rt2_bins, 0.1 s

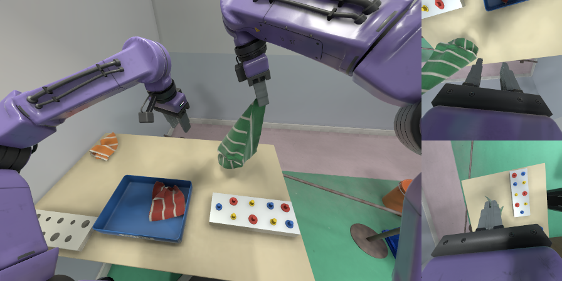R 505 -124 1200, -2 -42 -91, -100 5 -1, 2. L 496 124 1108, 22 -13 -97, 44 90 -2, 40. Base. Head 3 44. Camera 132 4 1395, 72 4 -70, 5 -100 0

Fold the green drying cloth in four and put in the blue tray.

0 128 129 129 125 130 127 254 126 132 125 125 122 118 145 128 128 128 128 128
